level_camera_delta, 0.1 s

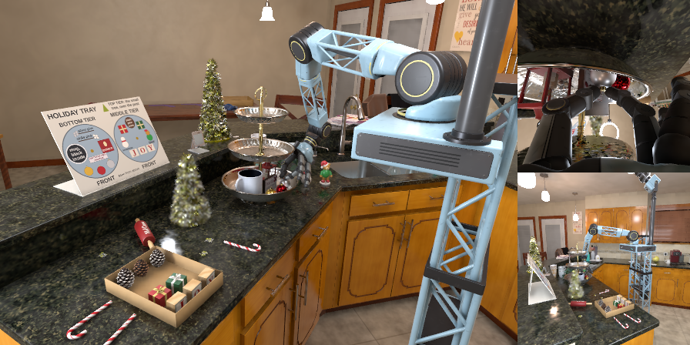R 134 574 1500, -58 70 -42, 55 -4 -83, 8, tips 0 -18 176, 30 115 164, 0 13 178, -30 116 164. Base. Camera 681, 1 35 94, 100 -1 0

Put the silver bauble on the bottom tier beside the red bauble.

R500502500500500500496t500501500i500500500m500498499r500500500 B500500500
